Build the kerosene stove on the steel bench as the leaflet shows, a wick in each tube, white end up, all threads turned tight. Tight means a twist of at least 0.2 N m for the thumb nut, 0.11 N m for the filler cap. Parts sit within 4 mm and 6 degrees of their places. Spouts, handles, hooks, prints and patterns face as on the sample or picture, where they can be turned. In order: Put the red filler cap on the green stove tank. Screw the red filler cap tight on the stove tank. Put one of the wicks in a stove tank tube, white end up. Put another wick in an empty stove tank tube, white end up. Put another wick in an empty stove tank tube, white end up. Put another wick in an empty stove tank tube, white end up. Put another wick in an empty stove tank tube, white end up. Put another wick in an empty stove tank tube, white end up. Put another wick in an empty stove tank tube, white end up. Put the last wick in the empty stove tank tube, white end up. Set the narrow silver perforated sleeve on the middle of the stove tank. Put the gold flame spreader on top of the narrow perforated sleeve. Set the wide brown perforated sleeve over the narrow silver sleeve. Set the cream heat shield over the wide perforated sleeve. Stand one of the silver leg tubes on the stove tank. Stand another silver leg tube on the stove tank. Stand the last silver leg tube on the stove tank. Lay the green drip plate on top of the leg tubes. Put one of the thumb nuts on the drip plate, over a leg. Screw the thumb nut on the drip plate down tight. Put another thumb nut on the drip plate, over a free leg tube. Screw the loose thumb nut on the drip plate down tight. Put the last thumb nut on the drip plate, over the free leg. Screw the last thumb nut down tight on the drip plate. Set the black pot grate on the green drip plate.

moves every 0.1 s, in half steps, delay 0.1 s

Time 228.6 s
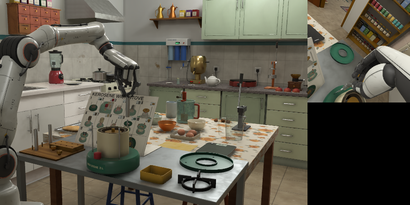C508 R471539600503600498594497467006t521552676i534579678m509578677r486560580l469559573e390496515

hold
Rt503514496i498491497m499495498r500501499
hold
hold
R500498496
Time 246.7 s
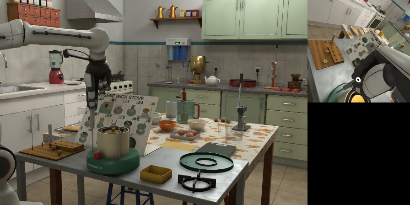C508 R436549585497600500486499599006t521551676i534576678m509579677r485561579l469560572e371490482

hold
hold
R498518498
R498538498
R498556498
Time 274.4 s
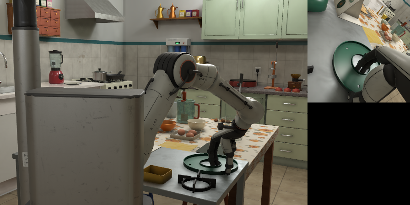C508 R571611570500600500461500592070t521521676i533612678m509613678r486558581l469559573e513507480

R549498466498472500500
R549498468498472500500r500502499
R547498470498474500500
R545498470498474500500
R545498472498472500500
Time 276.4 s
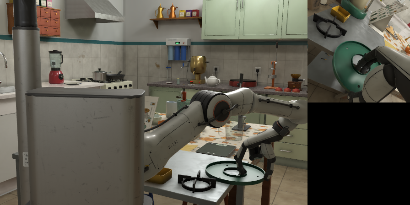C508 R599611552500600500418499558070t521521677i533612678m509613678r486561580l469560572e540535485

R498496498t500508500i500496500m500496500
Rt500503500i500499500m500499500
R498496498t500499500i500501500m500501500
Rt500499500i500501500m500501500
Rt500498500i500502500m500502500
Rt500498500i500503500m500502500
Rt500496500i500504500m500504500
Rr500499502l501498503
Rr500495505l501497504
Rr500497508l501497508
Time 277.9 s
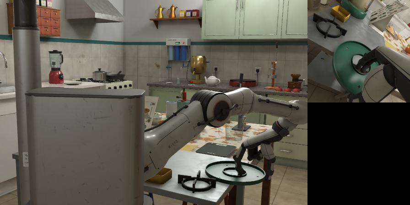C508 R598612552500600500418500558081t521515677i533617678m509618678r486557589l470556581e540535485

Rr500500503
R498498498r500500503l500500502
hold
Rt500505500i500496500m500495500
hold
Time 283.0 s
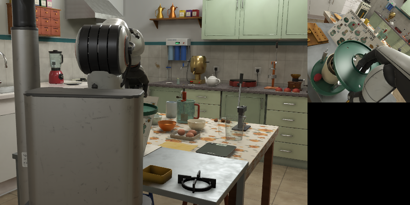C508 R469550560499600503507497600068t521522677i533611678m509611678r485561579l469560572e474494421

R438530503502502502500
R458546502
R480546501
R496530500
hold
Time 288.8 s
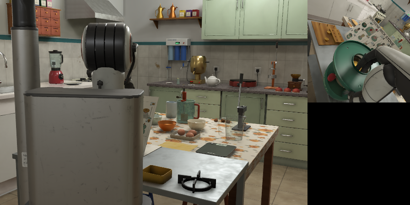C508 R461564561499600502483498598068t521522677i533611678m509611678r485561580l469560572e474492425

R500506500
R502508498
R500508500
R500508500
R500508498
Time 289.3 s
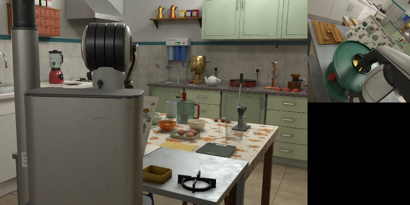C508 R461567562499600502483498598068t521522677i533611678m509611678r485561580l469560572e474492426

R502508498
R502508500
R502508500
R502510498
R500510498
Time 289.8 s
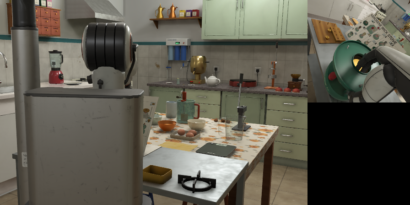C508 R461570562499600502483498598068t521522677i533611678m509611678r485561580l469560572e474492426

R500508500
R500504500
R502502498
R502498500
hold
R500498500
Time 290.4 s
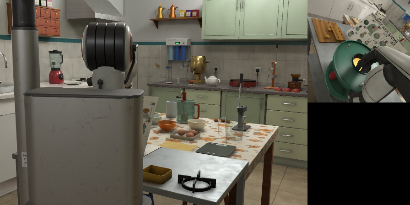C508 R461571562499600502483498598068t521522677i533611678m509611678r485561580l469560572e474492426

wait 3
R502500498500500500500t502519497i500491499m499490498
Rt500503500i500498500m500498500
Rt500499500i500501500m500501500
R502494500t500499500i500502500m500502500
R500478500t500499500i500502500m500502500
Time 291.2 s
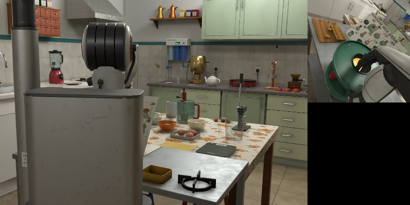C508 R461571562499600501483499598072t521519677i533612678m510613678r485561580l469560572e474492426

R500456498t500498500i500502500m500502500
R502432490t500496500i500504500m500504500r500498503l501498503
R503416482r500496505l500498504
R505410474t500498500r500497509l501497508
R505416470r500499508l500499505
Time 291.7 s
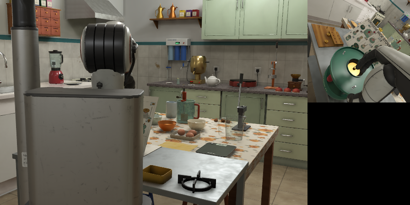C508 R462553558499600502483498598080t521515677i533617678m510617678r486557585l469557577e473493421

R503434474m499500500r500500506l501500504
R503458482l501500502
R502478492r500500503l501500502
Rl500500502
Rr500500502l500500502
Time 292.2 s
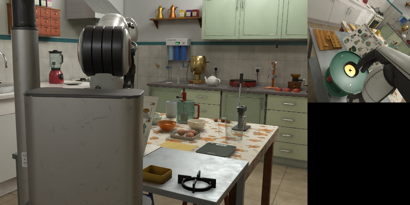C508 R462542554499600502483498598081t521515677i533617678m509618678r486557593l469557582e473494418

hold
Rl501499501
Rl501499501
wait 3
B501502500
B502507500
B505514500
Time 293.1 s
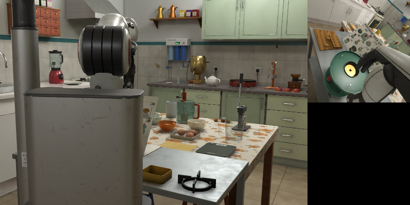C508 R461542555499600502483498598081t521515677i533617678m509618678r486557594l470555584e472494419

B508522500
B511530500
B513537499
B515543499
B517549499
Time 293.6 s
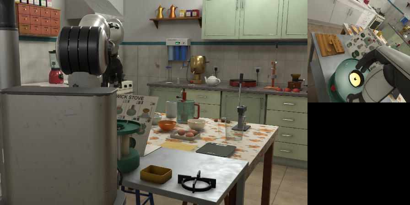C508 R447542561499600502483498599081t521515677i533617678m509618678r486557594l470555584e461494424

B519554500
B520558500
B522562499
B523565499
B523566499
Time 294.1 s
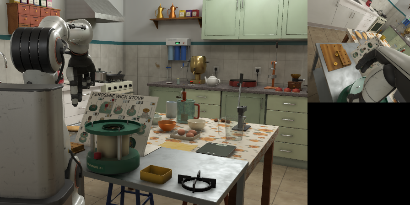C508 R418542575499600502483498599081t521515677i533617678m509618678r486557594l470555584e432494437

B524568500
B524567500
B523566499
B523565499
B522562499
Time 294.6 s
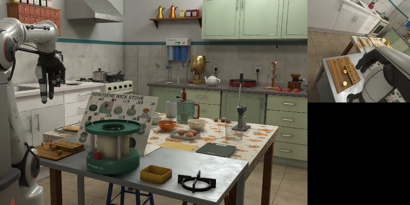C508 R379543592499600502483498599081t521515677i533617678m509618678r486557594l470555584e390494456

B521559499
B519554499
B517549500
B515544500
B513537500
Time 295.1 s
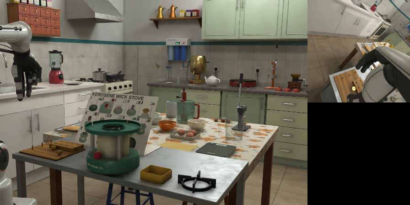C508 R352543605500600501484498599081t521515677i533617678m509618678r486557594l470555584e362494469

B511531500
B508524500
B506517499
B503508499
hold
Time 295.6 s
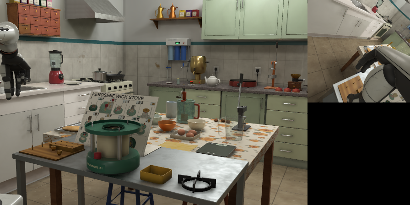C508 R341543610500600501484499599081t521515677i533617678m509618678r486557594l470555584e351494474

hold
hold
hold
R502478500t500503500i500497500m500497500
R510462500t500509500i500492500m500491500
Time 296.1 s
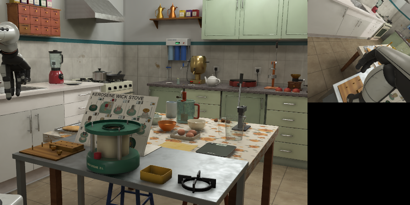C508 R342541610499600502484498599080t521516677i533616678m509617678r486557594l470555584e351494474

R540490500500506500500t500512500i500488500m500488500
R570534503500512500500t500511500i500488500m500488500
R582562504500520500500t500510500i500488500m500488500
R582568504502526500500t500509500i500495500m500494500
R582572502502528498500t500508500i500494500m500494500
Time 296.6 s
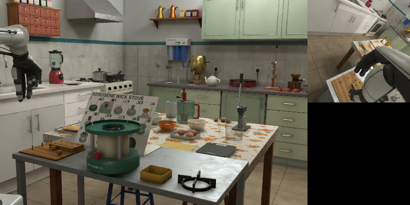C508 R358549611499600502497498600045t521532677i533599678m509599678r486557594l470555584e347494474

R580572502502528498500t500502499m500497499
R580574502502528498500t501510498i499491499m500492498r500500497l500500497
R576572503504528498500t500499500i500499500m500499500r500499500l501500500
R574576503504530496500t501506499i500497499m500498499r500500499l500500499
R572580503502530496500t500498501i501503500m500503501r500500502l500500502
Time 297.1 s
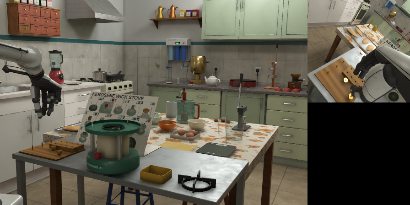C508 R377566612499600504520496598033t521539676i533593678m509594677r486557593l470555583e344494477

R564586503502526496500t500499501
R554592502502524496500r500500501
R540598500502516498500
R528594501
R516578499
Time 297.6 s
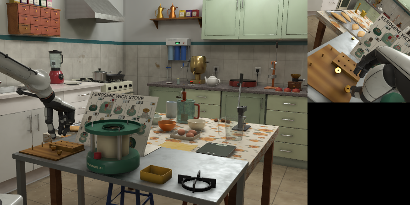C508 R392593613501600504539496592036t521538677i534595678m509596678r486557594l469555585e346491489

R506552500
R500526498
hold
R500500498
hold
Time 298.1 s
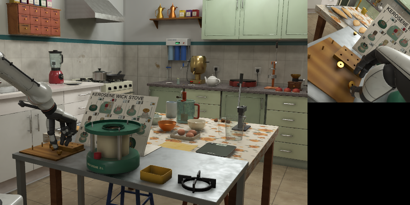C508 R393600612502600505539495592036t521538677i534595678m509596678r486557594l469555585e347491492

R500502498
R500512494
R497524488
R498532490
R500530496
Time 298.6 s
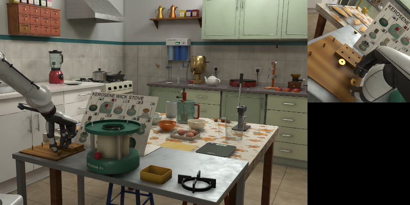C508 R392605611502600505539495592036t521538677i534595678m509596678r486557594l469555585e348490492

R500516500
R500506498
R500500498
hold
Rt500504500i500498500m500497500
Rt500506500i500496500m500495500
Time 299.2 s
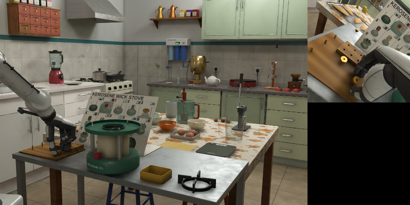C508 R392607611502600505539495592036t521538677i534595678m509596678r486557594l469555585e348490494

Rt500506500m500495500
Rt500505500i500496500m500495500
Rt500504500i500496500m500495500
Rt500505500i500496500m500495500
Rt500505500i500496500m500495500
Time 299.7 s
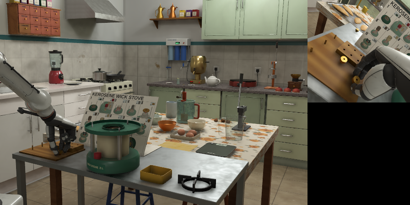C508 R392607611502600505539495592020t522546677i534588678m509587678r486557594l469555585e348490494

Rt500500499i500499500m500495500
Rt500504499i499499500m500499499
Rt501511497i499496499m500497498r500500497l501500497
Rt501515496i499495498m500496497r500500496l501501496
Rt501512497i499494498r500500496
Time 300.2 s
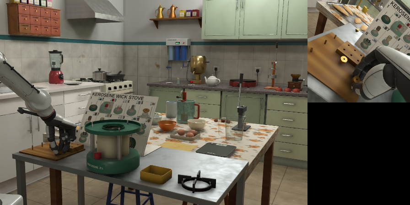C508 R392607611502600505539495592016t522549677i534588678m509585678r486557592l470556583e348490494

Ri499493498m500494498r500500496l501501496
Rt501512497r500500496
Rr500501496l501501497
Rt501513496r500501496l500501497
Rm500494497r500501496l500501497
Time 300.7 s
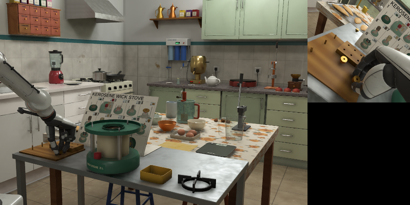C508 R392607611502600505539495592015t521549677i534587678m509584678r486557586l470557577e348490494

R500496500t501514496r500501496l500501497
R500484500i498493498m500493497r500501496l500501497
R500466498r499501497
R500440498
R502418500r499502499
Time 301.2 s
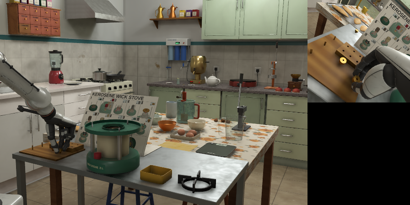C508 R392603610502600505539495592015t521549677i533587678m509584678r486559580l469559573e347491490

R506402500t501515495i499492497
R512398497500502500500t502517495i499491498m499492497r500502499
R526400495500510500500
R542408494498518500500
R562422491498526500500i498491497
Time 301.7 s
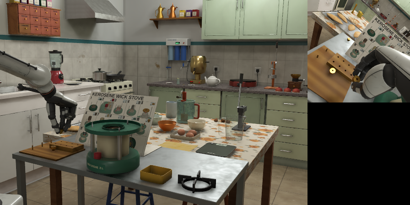C508 R396577610502600506544494590014t522550677i534587678m508584678r486561580l469559573e343493482

R576438489498534500500
R585456486500536500500
R593466486500536498500
R595476486498536498500
R595478486498536498500
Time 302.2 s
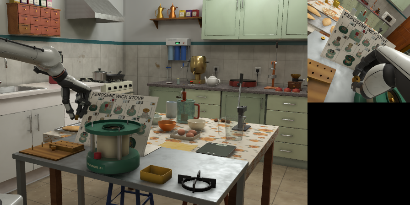C508 R415564607503600505566495575014t522550677i534587678m508584678r486561580l469559573e343492486

R597478486500536498500
R597476486500536498500
R597478486500536496500
R597478486498536496500
R595478486498536498500
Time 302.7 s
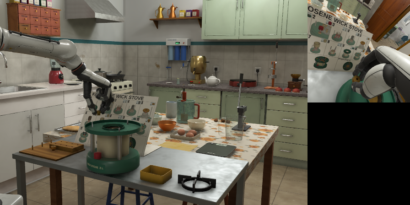C508 R443558603504600503589495546014t522550677i534587678m508584678r486561580l469559573e351490500

R595480486500534498500
R597486486500528496500
R595492486500522496500
R566508491500512498500
R536522494
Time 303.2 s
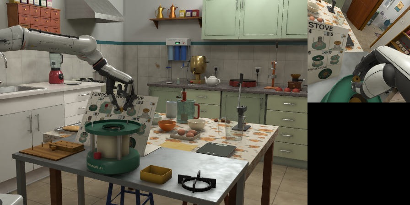C508 R469554599505600502597495522014t522550677i534587678m508584678r486561580l469559573e362491512

R512518497
hold
hold
R498498498500502498500
hold
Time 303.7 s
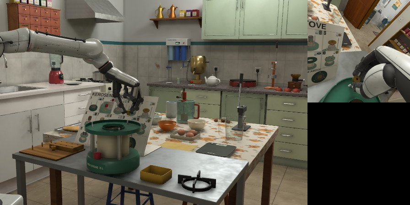C508 R471557599505600502598494521014t522550677i534587678m508584678r486561580l469559573e362491512

hold
hold
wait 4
R498500498502500500500
R496504496506498498500
R494508494508498496500
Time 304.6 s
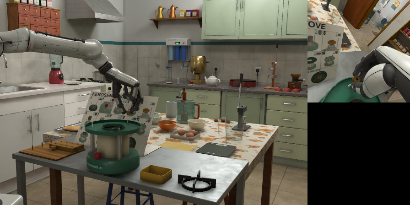C508 R471558599506600503598493521014t522550677i534587678m508584678r486561580l469559573e362491512

R494510492510500496500
R494510494510500496500t501516495m500493497
R494508494508500498500
R496510496
R500510498
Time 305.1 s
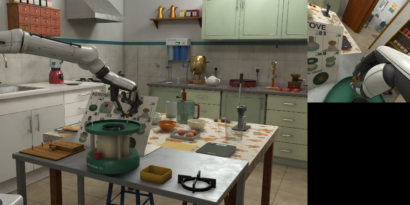C508 R470561598509599510597489521014t521550677i534587678m508584678r486561580l469559573e358490508

R500510500
R500508500
R498510498
R498510498
R498512500
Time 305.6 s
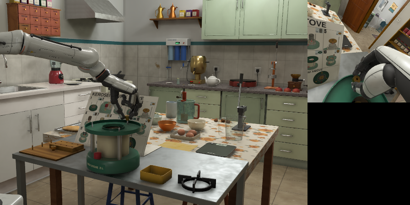C508 R470564598509599510597489521014t521550677i534587678m508584678r486561580l469559573e358490508

R498512500
R498510498
R498510498
hold
R498504500
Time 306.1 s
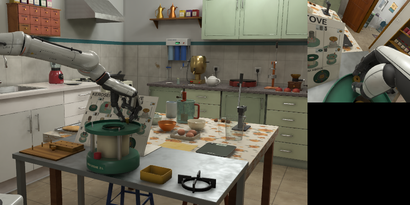C508 R470567598509599510597489521014t521550677i534587678m508584678r486561580l469559573e359490508

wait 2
Rt501514495
R498498498t501507498i499495498m500496498
R500496496t500499500i499500500m500499500
R517486485492500498500t500499500i500501500m500501500
R533478477484500497500t500498500i500501500m500502500
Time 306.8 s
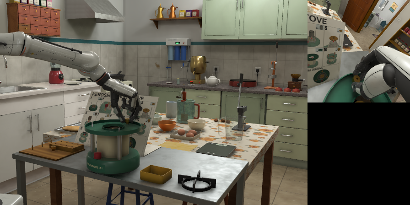C508 R471566597509599508597489521019t522547677i534589679m508585678r486561580l469559573e359491509

R526486489488500497500i500502500m500503500
R503500512t500500499i500504500m500504500
R487504529t501492500i500507500m500507500r500497504l501498505
R488504537t503491500i500504500r500497509l500498505
R500502538500502500500t506493500i500501500l501497505
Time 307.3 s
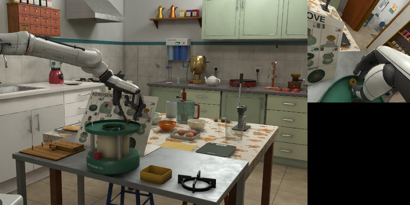C508 R473565599510599503597489522035t518537677i534595678m509593678r486558584l469557576e362491512

R511500534l501499506
R525498523500500500500t502500500r500500503l501499506
R531496513t500502500r500500503l500500505
R523492513t499503500r500500503
R507488514t498505500r500500503
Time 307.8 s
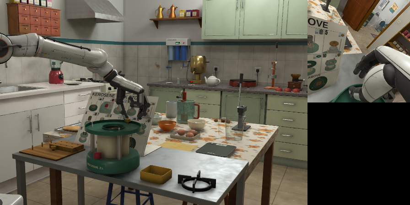C508 R478565606510600502597490521038t523535677i534594678m509594678r486558591l469556584e368493518

R474490505
R448496490
R448498462
R471498441
R511498441
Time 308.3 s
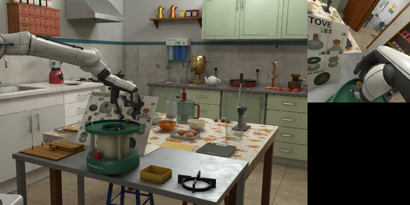C508 R470564600511599503597489521034t522539677i534594678m509594678r486557593l469556584e361491511

R536500456
R527506485
R501508512
R485506529
R488502535
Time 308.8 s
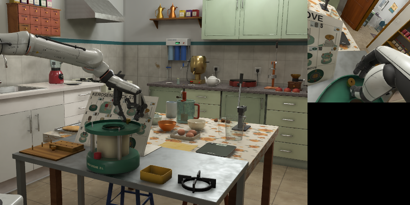C508 R473565598510599502597490521035t521538677i534594678m509594678r486557593l469556584e362491512

R500500534
R511498532
R525498521
R531496513t500503499
R525494511t499504499
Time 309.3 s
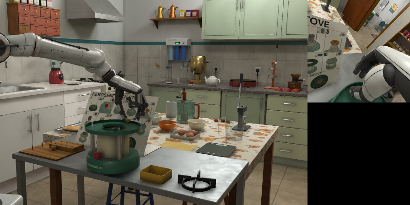C508 R477565605510599502597490521036t523536677i534594678m509594678r486557593l469556584e367493517

R509490514t498504499
R474490505t498503499
R448494490t499500500
R450496462t500499500
R473500439
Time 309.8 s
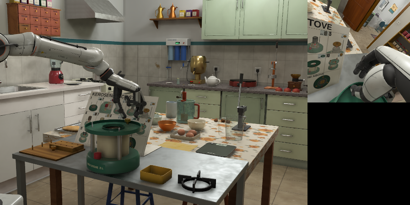C508 R471564604511599502597489521033t521540676i534594678m509594678r486558593l469556584e363491514

R509500440
R534500456
R527504487
R503508512
R487506529
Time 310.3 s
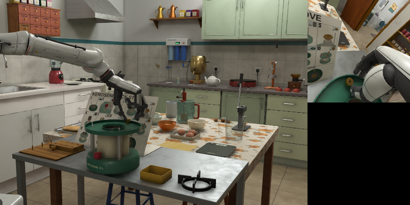C508 R474565596510599503597490521034t520539676i534594678m509594678r486558593l469556584e362491511

R485502533
R498500534
R511498534t502501501
R527498523t502502500
R531498513
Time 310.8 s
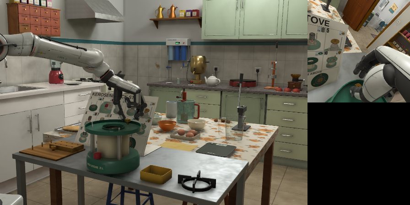C508 R474565604510599502597490521037t521536677i534594678m509594678r486558593l469556584e365492515

R525494511t500505499
R507490514
R474490505t498503500
R447494488t499500500
R450496462t499499500
